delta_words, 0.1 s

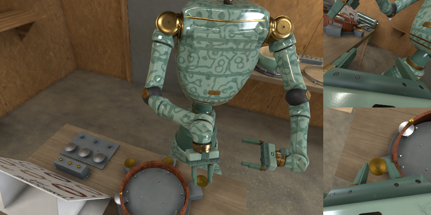R 177 675 405, 8 88 -47, -99 0 -16, 48. L 398 705 568, -96 7 28, 27 -15 95, 110. Base. Camera 1590, 2 63 77, 100 -4 0

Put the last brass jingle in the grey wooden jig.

R left 2 down 20 tipaway 0 close 8 B500500500
